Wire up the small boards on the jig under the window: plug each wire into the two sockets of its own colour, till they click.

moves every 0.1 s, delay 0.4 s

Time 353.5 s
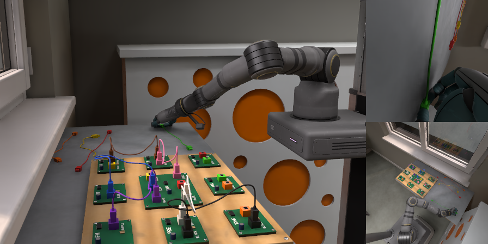C512 R480583603474559577405500468002t515528589i516550591m506537559e552519517

Ri501490495m500500498
R501500501
R501496501
R500490501m500501498
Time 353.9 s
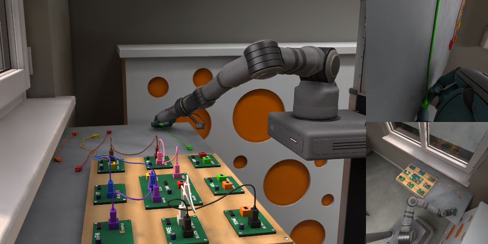C512 R480583603474559577405500468002t515528590i516550592m506537556e552519517

R500482501t501507497i501492496
R500479501t501504498i501494497
R500479501t501503499i501495498
R500484501
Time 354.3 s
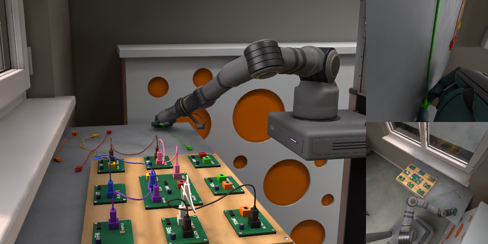C512 R480583603474559577405500468002t514528590i515549592m506537554e552519517

Ri501496498
R500495500
hold
hold
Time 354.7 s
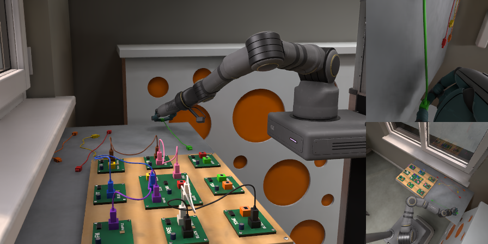C512 R480577604474559577405500468003t515528590i515549592m506538553e553514517

hold
R499491501
R499482501499500500500
R499465501497502501500e508469505
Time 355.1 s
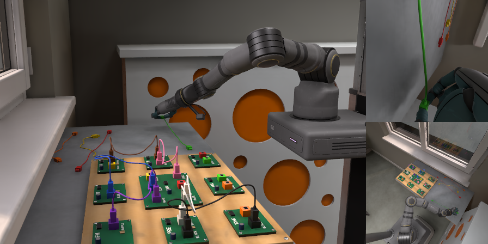C512 R480575603474559577405500468003t515527590i516549592m506538553e553511517

R500452500494504503500e514453509
R500443500490508506500
R501440498487512508500
R504447489484514510500
R508457477483515511500
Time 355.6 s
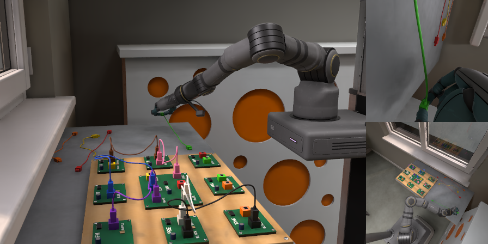C512 R480571603474559576405500468003t515527590i516549592m506538553e554507518

R512472464482516511500
R515484456482516511500
R516493450481516511500
R516497448481516511500
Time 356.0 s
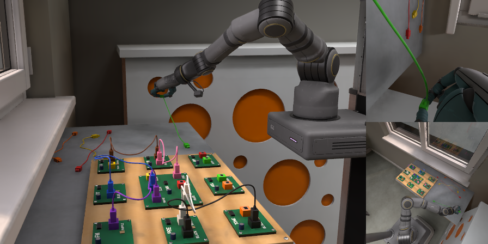C512 R480554603477566572403490478003t515527590i516549592m506538553e561490522

R517499448482516511500
R517500448482516510500
R517500448482516511500
R517499448481516511500
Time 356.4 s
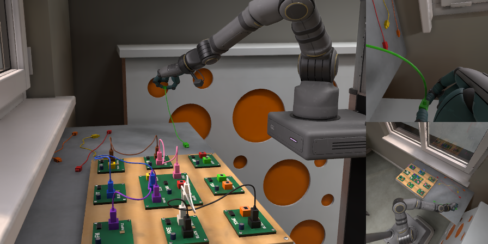C512 R484547590479576562403476497003t515527590i516549592m506538553e574481520

R517499447482515511500
R517499447482515511500
R518500447482515511500
R518500448481516511500
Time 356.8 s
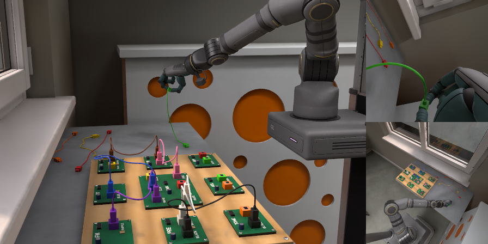C512 R489547574479584550408467518003t515527590i516549592m506538553e586482513

R518500448481516511500e535515491
R517500448481516511500e533516492
R517500448482516511500
R518500448482516510500
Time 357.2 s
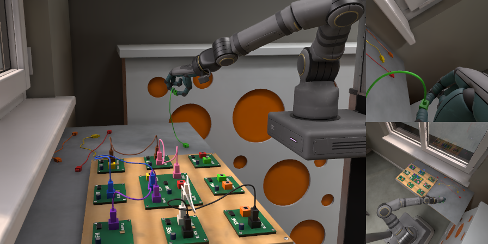C512 R495547558476590537416462539003t515527590i516549592m506538553e598486507

R518500448482515510500
R518500448481515510500
R517501448481515511500
R516503447481516511500
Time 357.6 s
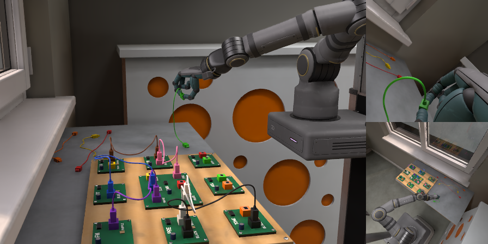C512 R500547542470593523429462560003t515527590i516549592m506538553e608492504

R515504447482516511500
R515506447482516511500
R514507447482516511500
R514509447482515510500
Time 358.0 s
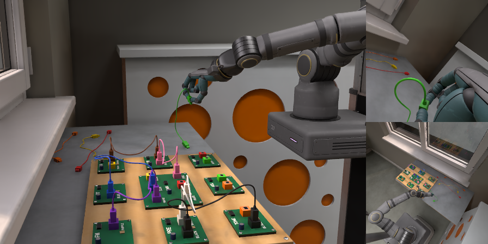C512 R505547525462592511444468577003t515527590i516549592m506538553e616498503

R513515447482515510500
R512522448482514510500
R510534454486512508500
R508543463489509506500
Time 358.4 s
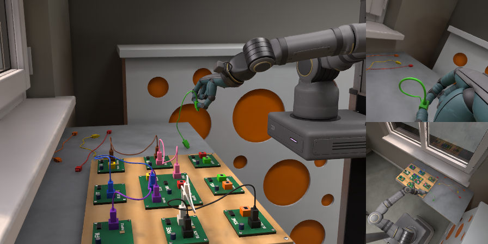C512 R510549509453588501461478590003t515527590i516549592m506538553e621505501

R505545476
R502541487
R501532494
R500524498
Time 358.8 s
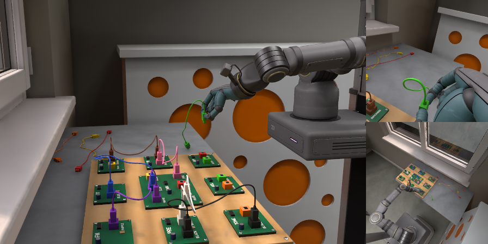C512 R513554493443582494477492597003t515527590i516549592m506538553e621513499

R500514500
hold
hold
hold
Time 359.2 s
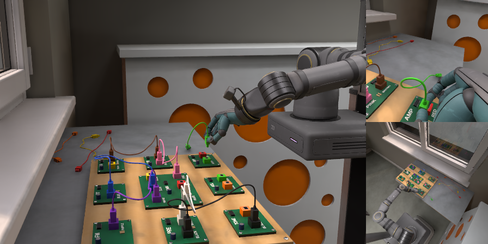C512 R514567486440580492482496598003t515527590i516549592m506538553e619520497

R499500501
hold
hold
hold
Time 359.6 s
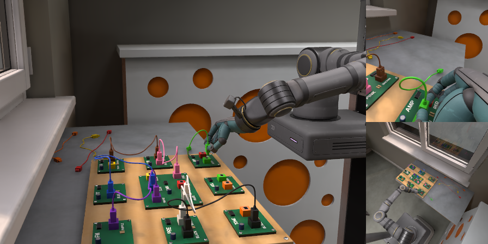C512 R515570486440580492482496598003t515527590i516549592m506538553e619521497

hold
hold
R498502500500499499500
R497504500501497499500
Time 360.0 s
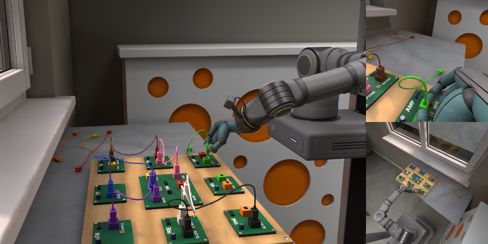C512 R515571486440580492482496598003t515527590i516549592m506538553e619521497

hold
R498504500
R499503501
R500504501
hold
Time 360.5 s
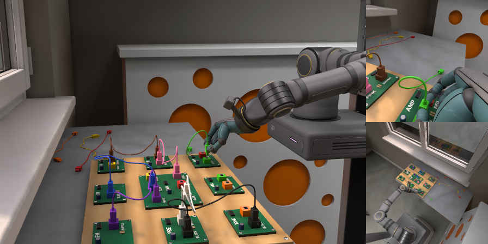C512 R514571486441580492481496598003t515527590i516549592m506538553e619521497

hold
hold
Rt499504498m500500501
hold
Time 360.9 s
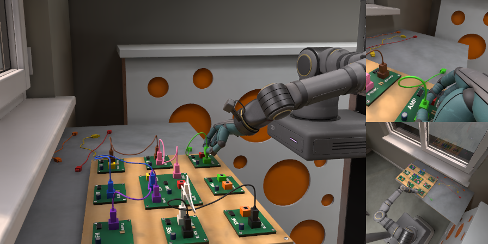C512 R514572486441580491479496598003t515527590i516549592m506538553e619522497

Rt500505498i501495498
Rt500505498
Rt500508497i501492496
R499501501t500509496i501491495
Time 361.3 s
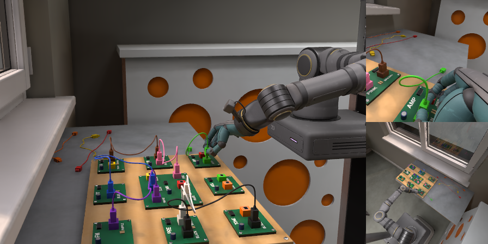C512 R514573486441580491479496598003t515527590i516549592m506538553e619522497

R499502501501499500500m500500499
R499504501502497500500t501512495i502489494
R499505501503496500500t502514493i503487492
R499505501503495500500t502516492i503485491
